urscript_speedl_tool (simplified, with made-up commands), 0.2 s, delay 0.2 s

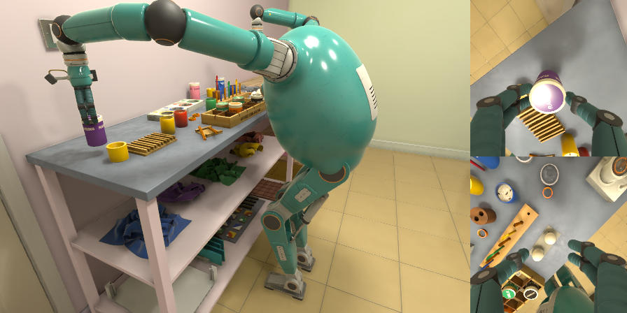R 116 123 1517, 1 100 1, 97 -1 24, 60, tips 0 -39 145, 12 38 146, -12 38 147. L -440 206 767, 0 100 -1, -43 0 90, 48, tips 0 32 145, 12 -32 147, -12 -33 147. Base. Camera 1167, -1 41 91, 100 3 0

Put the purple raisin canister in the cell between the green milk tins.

right: speedl(in_tool([0.000, 0.000, 0.000, 0.00, 0.00, 0.00]), a=5)
right: rq_move(133)
right: set_thumb([0.000, 0.000, 0.000])
right: set_index([0.000, 0.000, 0.000])
right: set_middle([0.000, 0.000, 0.000])
left: speedl(in_tool([-0.201, 0.069, -0.073, 0.00, -0.02, -0.02]), a=5)
left: rq_move(188)
left: set_thumb([0.000, 0.000, 0.000])
left: set_index([0.000, 0.000, 0.000])
left: set_middle([0.000, 0.000, 0.000])
set_base([0.000, 0.000, 0.00])
